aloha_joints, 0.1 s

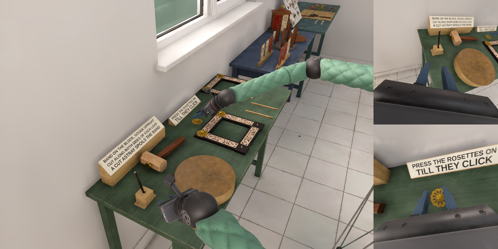R joints 75 38 -90 89 -145 53 66, 996 -165 830, 74 6 -67, 8 -100 0, 34. L joints 36 90 -42 116 -94 33 2, 728 528 994, 71 -34 -61, -43 -90 0, 30. Torso joints 628. Base. Camera 375 1005 1688, 42 -71 -57, -86 -50 -1
[0.630, 1.567, -0.727, 2.027, -1.646, 0.569, 0.034, 0.27, 1.316, 0.664, -1.575, 1.558, -2.535, 0.919, 1.159, 0.30, 0.628, 0.000, 0.000, 0.000]

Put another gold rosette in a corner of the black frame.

[0.631, 1.566, -0.727, 2.027, -1.646, 0.569, 0.034, 0.27, 1.313, 0.665, -1.575, 1.558, -2.539, 0.917, 1.161, 0.31, 0.628, 0.000, 0.000, 0.000]
